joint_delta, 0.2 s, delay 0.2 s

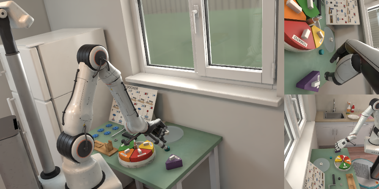R joints -21 22 140 -1 -39 -34, 548 195 116, 54 -21 -81, 41 91 3, 23, tips 21 36 177, 21 98 178, 9 62 105, -14 57 94, -31 56 84. Torso joints 574. Base. Camera -69 -1045 957, 37 86 -36, 88 -44 -15

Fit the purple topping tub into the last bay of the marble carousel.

R615511490195449615501t500499500i499499500m499501500l500500500 B500500500
